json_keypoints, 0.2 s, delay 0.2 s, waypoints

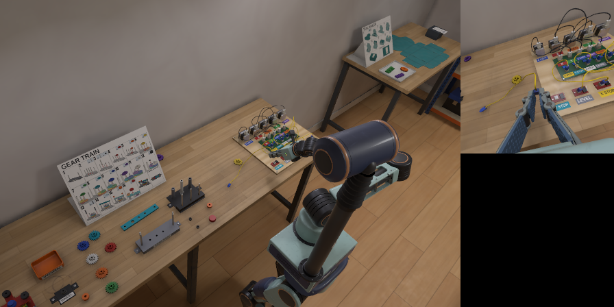R 466 -251 134, 67 -1 -74, -1 -100 0, 11. Base. Camera -278 822 1384, 49 -51 -71, -64 -76 9
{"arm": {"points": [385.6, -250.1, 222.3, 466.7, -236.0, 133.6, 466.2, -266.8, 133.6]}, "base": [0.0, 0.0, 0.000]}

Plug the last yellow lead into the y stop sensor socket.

{"arm": {"points": [381.5, -292.8, 182.2, 462.9, -284.1, 93.9, 462.7, -304.1, 94.0]}, "base": [-0.1, 0.0, 0.000]}
